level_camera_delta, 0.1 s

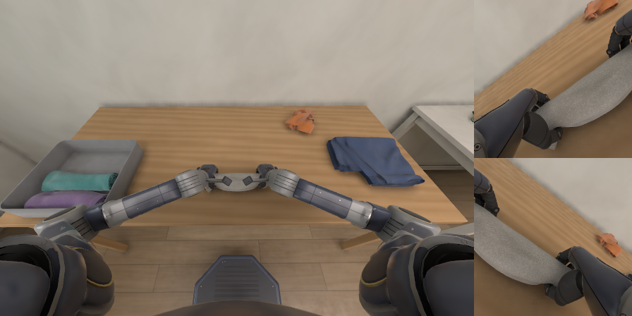R 99 601 341, -9 100 2, -5 -3 100, 25, tips 16 32 123, 21 70 125, 4 74 125, -13 71 121, -28 72 110. L -97 602 339, 9 100 2, -5 3 -100, 31, tips 16 -27 124, 21 -73 125, 4 -73 125, -13 -70 122, -28 -72 109. Base. Head 0 52. Camera 1422, 0 79 62, 100 0 0

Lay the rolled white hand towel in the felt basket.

R500500500500500500502t499496501i500500500m500498500r500498500l500498500 L500500500500500500499t499500500i500501500m500502500r500502500l500502500 B500500500 E501500
